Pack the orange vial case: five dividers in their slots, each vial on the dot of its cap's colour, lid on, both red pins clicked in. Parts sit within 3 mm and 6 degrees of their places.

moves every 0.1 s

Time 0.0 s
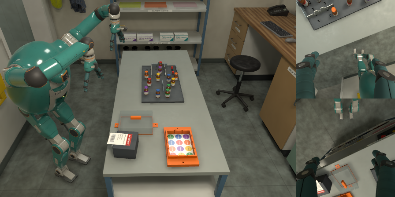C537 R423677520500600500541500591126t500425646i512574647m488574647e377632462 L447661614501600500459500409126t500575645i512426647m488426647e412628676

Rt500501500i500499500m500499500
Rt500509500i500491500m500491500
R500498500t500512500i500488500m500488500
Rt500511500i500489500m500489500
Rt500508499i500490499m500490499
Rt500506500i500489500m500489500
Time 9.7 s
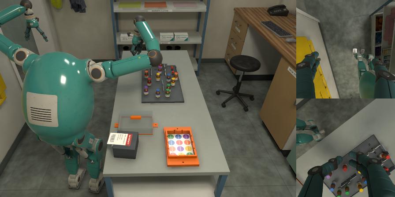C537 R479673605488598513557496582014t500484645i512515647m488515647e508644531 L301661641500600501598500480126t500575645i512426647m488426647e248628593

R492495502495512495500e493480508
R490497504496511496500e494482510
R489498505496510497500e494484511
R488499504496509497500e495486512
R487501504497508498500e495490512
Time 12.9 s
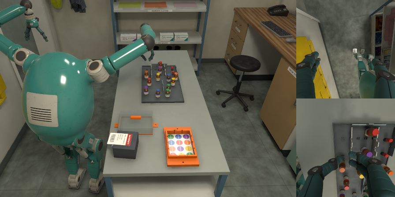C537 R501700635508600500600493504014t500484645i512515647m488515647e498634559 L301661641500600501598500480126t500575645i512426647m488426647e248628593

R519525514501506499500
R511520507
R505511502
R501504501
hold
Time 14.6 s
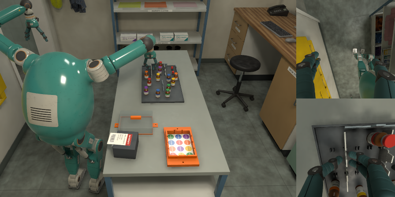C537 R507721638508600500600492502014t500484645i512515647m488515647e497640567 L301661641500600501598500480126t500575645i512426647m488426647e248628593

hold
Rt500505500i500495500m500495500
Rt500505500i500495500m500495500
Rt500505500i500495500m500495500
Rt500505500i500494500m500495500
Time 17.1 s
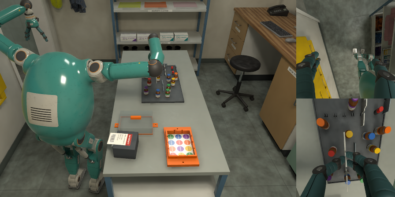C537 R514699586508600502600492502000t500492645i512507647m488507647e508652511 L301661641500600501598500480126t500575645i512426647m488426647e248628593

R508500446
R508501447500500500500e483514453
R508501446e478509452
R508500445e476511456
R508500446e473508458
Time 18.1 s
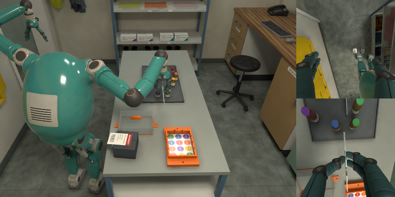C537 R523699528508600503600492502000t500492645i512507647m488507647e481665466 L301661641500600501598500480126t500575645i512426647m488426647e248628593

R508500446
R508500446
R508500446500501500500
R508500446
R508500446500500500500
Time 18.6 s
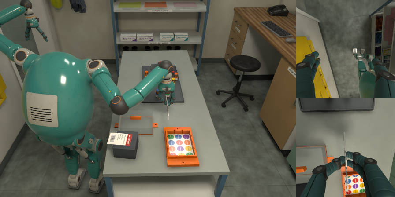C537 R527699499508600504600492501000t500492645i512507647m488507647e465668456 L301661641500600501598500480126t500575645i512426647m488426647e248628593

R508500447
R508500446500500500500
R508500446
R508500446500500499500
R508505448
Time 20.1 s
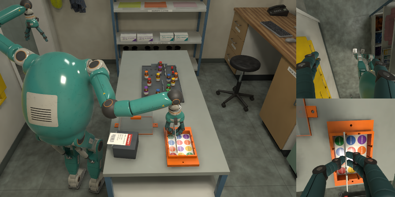C537 R534709453508600505600492501000t500492645i512507647m488507647e457670453 L301661641500600501598500480126t500575645i512426647m488426647e248628593

R504504499
R504504499
R503504500
R502505500
R501506500
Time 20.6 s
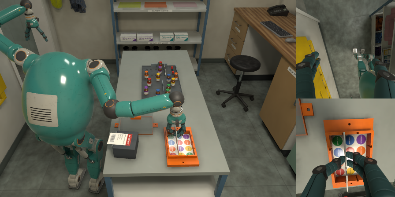C537 R536712453508600505600492501000t500492645i512507647m488507647e459670454 L301661641500600501598500480126t500575645i512426647m488426647e248628593

R500506500
R500505499
R500503497
R500503497
R500504498
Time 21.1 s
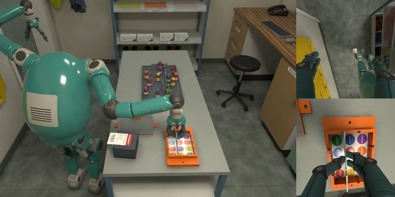C537 R536714452508600505600492501000t500492645i512507647m488507647e459672454 L301661641500600501598500480126t500575645i512426647m488426647e248628593

R500505499499500500500
R500505500498500500500
R500506501497500500500
R499506501497500500500
R499506501497500500500
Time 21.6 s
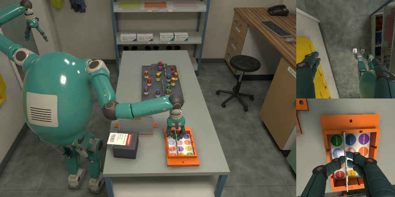C537 R536717453508600501600492502000t500492645i512507647m488507647e458673454 L301661641500600501598500480126t500575645i512426647m488426647e248628593

R500506501
R500506500
R500506500
R500505500
R500505500
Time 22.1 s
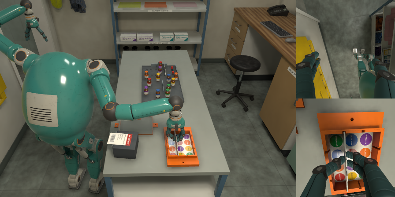C537 R536720453508600500600492502000t500492645i512507647m488507647e458674454 L301661641500600501598500480126t500575645i512426647m488426647e248628593

R500506500
hold
R500503500
hold
hold
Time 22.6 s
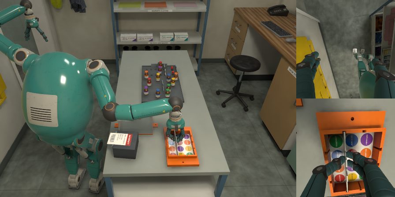C537 R536721453508600500600492502000t500492645i512507647m488507647e458675454 L301661641500600501598500480126t500575645i512426647m488426647e248628593

R500500500
hold
R501501500
hold
R500500500
hold
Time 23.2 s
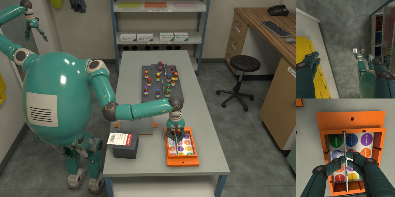C537 R536721453508600500600492502000t500492645i512507647m488507647e458675454 L301661641500600501598500480126t500575645i512426647m488426647e248628593

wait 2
Rt500510495
R500501500t500505498i500496498m500496498
R500502500t500499500i500501500m500501500
R500503500t500498500i500502500m500502500
Rt500497500i500503500m500503500
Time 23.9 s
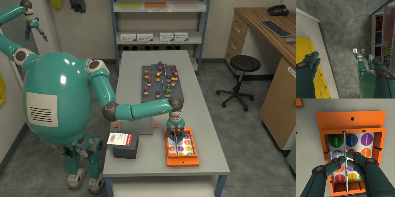C537 R536721453508600500600492502001t500491645i512509647m488509647e458675454 L301661641500600501598500480126t500575645i512426647m488426647e248628593

Rt500496500i500504500m500504500
Rt500494500i500506500m500506500
hold
hold
hold
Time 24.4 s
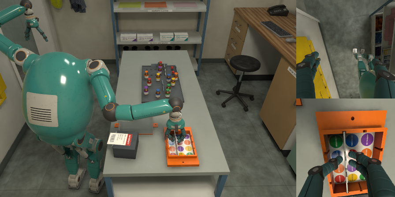C537 R536722453508600500600492502013t500484645i512515647m488515647e458675454 L301661641500600501598500480126t500575645i512426647m488426647e248628593

hold
hold
R500499500
R500493500
R500485500
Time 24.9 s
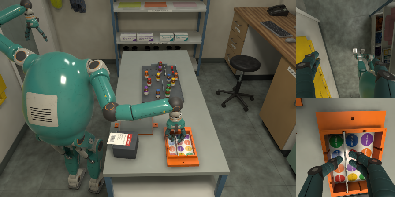C537 R536720453508600500600492502014t500484645i512515647m488515647e458675454 L301661641500600501598500480126t500575645i512426647m488426647e248628593

R500473500
R500462500
R500462501
R500470501
R500483500
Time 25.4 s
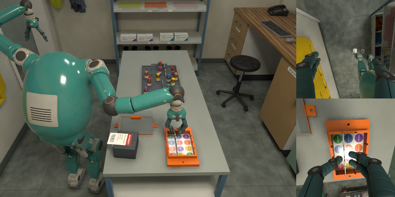C537 R536705453508600500600492502014t500484645i512515647m488515647e459665454 L301661641500600501598500480126t500575645i512426647m488426647e248628593

R500494499
hold
R500500500
hold
B506502498
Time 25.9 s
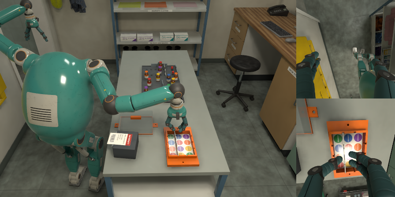C537 R536702453508600500600492502014t500484645i512515647m488515647e459664454 L301661641500600501598500480126t500575645i512426647m488426647e248628593

B519505494
B534509489
B545511485
B546512485
B538510487
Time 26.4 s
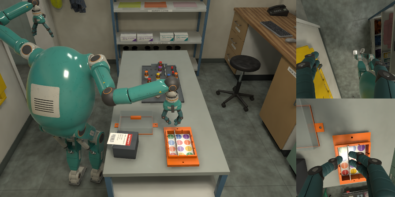C537 R531702467508600499600492497014t500484645i512515647m488515647e455664468 L305661665500600500597500476126t500575645i512426647m488426647e250628616

B523506492
hold
hold
hold
hold
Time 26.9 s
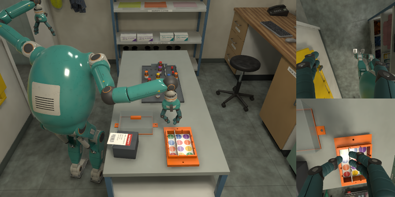C537 R530702467508600500600492496014t500484645i512515647m488515647e454664473 L306661668500600501597500475126t500575645i512426647m488426647e250628624

hold
hold
hold
hold
hold
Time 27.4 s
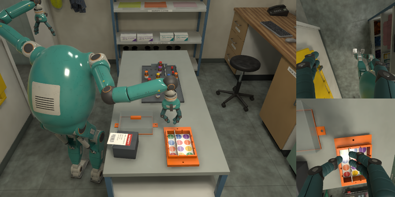C537 R530702468508600499600492496014t500484645i512515647m488515647e454664473 L306661668500600501597500475126t500575645i512426647m488426647e250628623

hold
R500500512
R500500525
R501500539
R501500549
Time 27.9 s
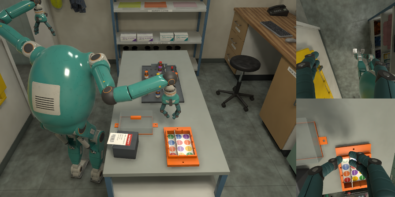C537 R530702480508600499600492496014t500484645i512515647m488515647e454665473 L306661669500600501597500475126t500575645i512426647m488426647e250628624

R501500554500499500500
R501500554
R501499554
R501499554
R501500553
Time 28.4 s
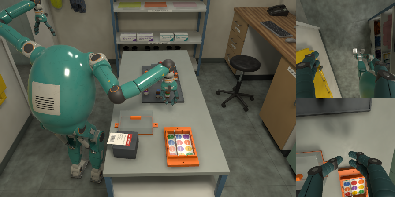C537 R531702509508600499600492497014t500484645i512515647m488515647e462666476 L306661669500600501597500475126t500575645i512426647m488426647e250628624

R501500553501499501500
R501500554
R501500554
R501500554
R501499554
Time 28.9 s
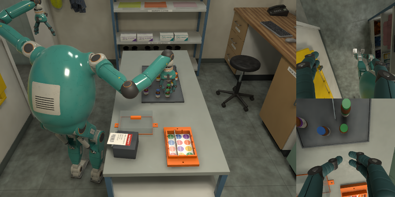C537 R531702536507600499600493498014t500484645i512515647m488515647e477665485 L306661669500600501597500475126t500575645i512426647m488426647e250628624

R501499554500499500500
R501500553
R501500554501499500500
R501500554
R501499554
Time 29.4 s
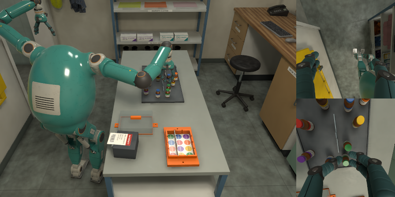C537 R532702565507600500600493499014t500484645i512515647m488515647e493661501 L306661669500600501597500475126t500575645i512426647m488426647e250628624

R501499554
R500500554
R500500554500499500500
R501500554
R501499554
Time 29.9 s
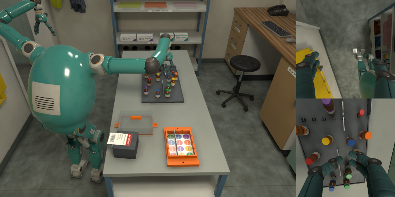C537 R532702597507600499600493500014t500484645i512515647m488515647e504653524 L306661669500600501597500475126t500575645i512426647m488426647e250628624

R501499553501499499500
R500500554
R500500554
R501500554
R501504553
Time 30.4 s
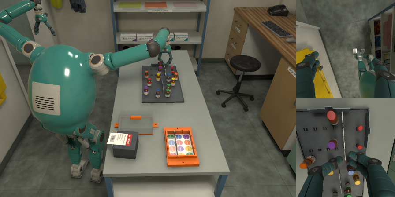C537 R533702623508600499600492501014t500484645i512515647m488515647e506640552 L306661669500600501597500475126t500575645i512426647m488426647e250628624

R500508550501499500500e490488554
R500513537
R500516523
R501510510
hold
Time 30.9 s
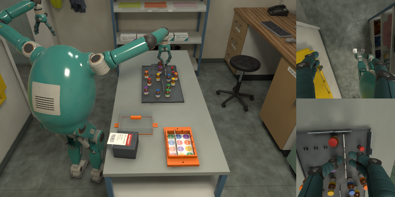C537 R533708640508600500600492502014t500484645i512515647m488515647e502637571 L306661669500600501597500475126t500575645i512426647m488426647e250628624

hold
hold
R500509498
R499518496
R499524495
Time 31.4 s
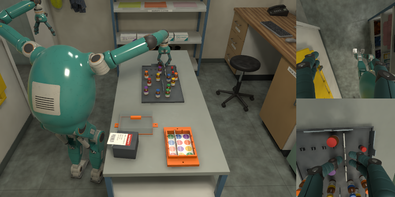C537 R533713639508600500600492502014t500484645i512515647m488515647e502638571 L306661669500600501597500475126t500575645i512426647m488426647e250628624

R500525497500501500500
R500520499e498499506
R500514500
hold
R500503499
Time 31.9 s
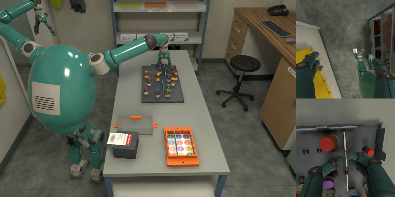C537 R533720638508600500600492501014t500484645i512515647m488515647e502639572 L306661669500600501597500475126t500575645i512426647m488426647e250628624

hold
R500500500
Rt500504501i500495500m500495500
Ri500494500m500494500
Rt500505500i500494500m500494500
Rt500506500i500494500m500494500
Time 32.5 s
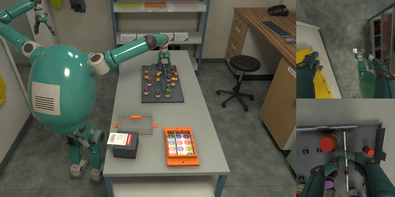C537 R533720638508600500600492501005t500488646i512510647m488510647e502639572 L306661669500600501597500475126t500575645i512426647m488426647e250628624

Rt500506500i500494500m500494500
Ri500497499m500498499
Rt500505497i500496497m500496497
Rt500509495i500492496m500492496
Rt500512493i500490495m500489495
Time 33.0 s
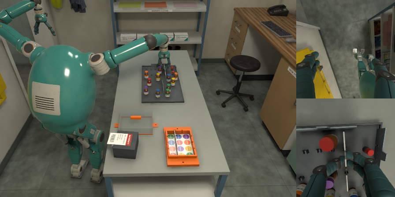C537 R533720638508600500600492501000t500491646i512507646m488508647e502639572 L306661669500600501597500475126t500575645i512426647m488426647e250628624

hold
Rt500512494i500490496
hold
hold
R500490500
R500479500
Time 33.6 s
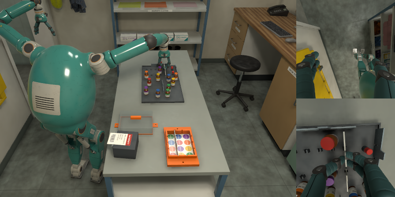C537 R533718639508600500600492501000t500492645i512507646m488507646e502638572 L306661669500600501597500475126t500575645i512426647m488426647e250628624

R500465500
R500457499
R500460500
R500470500
R501484500
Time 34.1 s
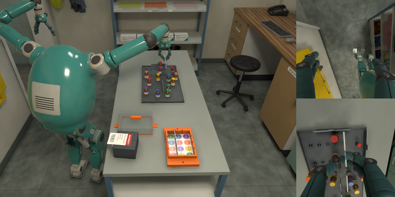C537 R533699638508600501600492501000t500492645i512507646m488507646e501634569 L306661669500600501597500475126t500575645i512426647m488426647e250628624

hold
hold
hold
B496499500
B487497500
B473493500
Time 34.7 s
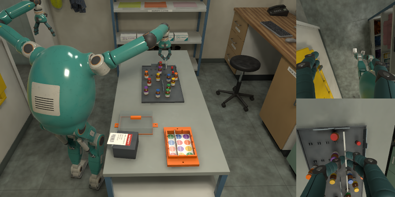C537 R533699636508600500600492501000t500492645i512507646m488507646e501634567 L306661666500600500597500475126t500575645i512426647m488426647e250628621

B460489501
B450487501
B443485501
B441485500
B443485501
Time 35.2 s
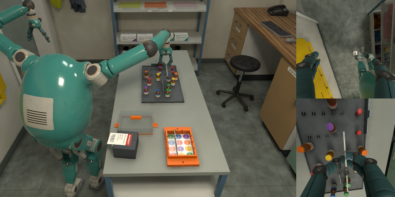C537 R533699606508600500600492501000t500492645i512507646m488507646e501634540 L306661635500600501597500475126t500575645i512426647m488426647e250628594

B449487501
B459489501
B470492500
B484496500
hold
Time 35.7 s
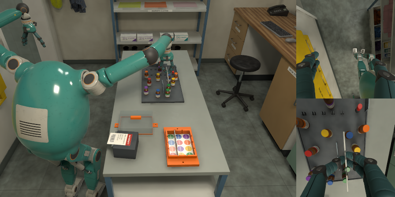C537 R533699588508600501600492501000t500492645i512507646m488507646e502634519 L306661617500600501597500476126t500575645i512426647m488426647e250628573

hold
hold
hold
hold
hold
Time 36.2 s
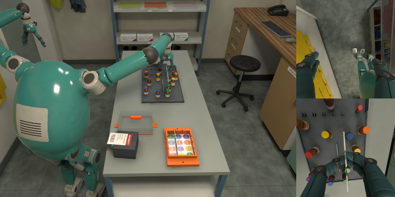C537 R533699589508600500600492501000t500492645i512507646m488507646e501634520 L306661618500600501597500476126t500575645i512426647m488426647e250628573

hold
hold
hold
hold
R501500488
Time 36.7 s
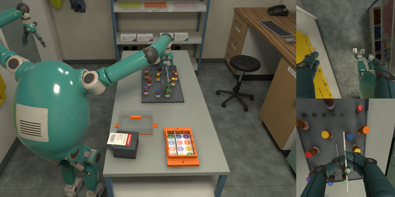C537 R533699589508600500600492501000t500492645i512507646m488507646e501634519 L306661618500600501597500476126t500575645i512426647m488426647e250628573

R503500474
R504500458
R505500449501500500500
R505500445
R505500445
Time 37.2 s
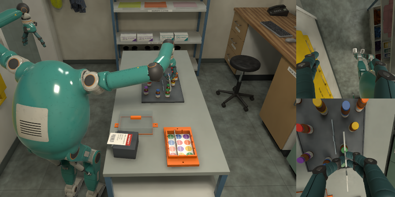C537 R535699564508600502600492501000t500492645i512507646m488507646e507645495 L306661618500600501597500476126t500575645i512426647m488426647e250628573

R506500444e499533450
R506500444e495530455
R505500444500500500500e491526457
R505501445e487518458
R505501445e482503457
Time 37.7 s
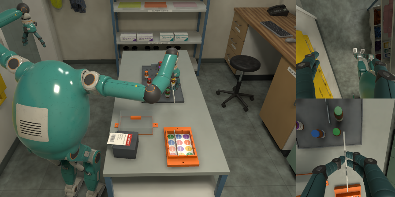C537 R538699534508600503600492501000t500492645i512507646m488507646e504661470 L306661618500600501597500476126t500575645i512426647m488426647e250628573

R505500446e479498458
R505499446500500500500e478504461
R506499445
R505500445500500501500
R505501445
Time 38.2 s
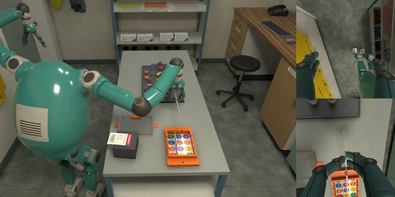C537 R541699505508600504600492501000t500492645i512507646m488507646e492664450 L306661618500600501597500476126t500575645i512426647m488426647e250628573

R505501445500501500500
R505500445
R505500445500500500500
R505500446
R506501446500500500500
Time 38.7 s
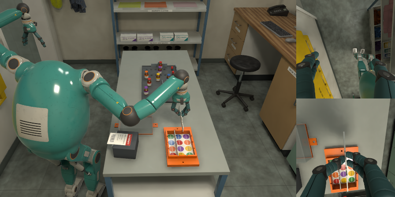C537 R544699475508600504600492501000t500492645i512507646m488507646e480667438 L306661618500600501597500476126t500575645i512426647m488426647e250628573

R506502446
R505509448501500500500
R504516454
R503523470
R501524488
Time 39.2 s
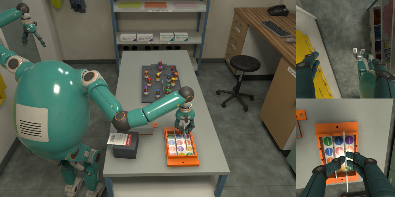C537 R546705453507600506600493500000t500492645i512507646m488507646e473670432 L305661618500600501597500476126t500575645i512426647m488426647e250628573

R500515498
R500505500
hold
hold
R501501501
R502503501500500501500
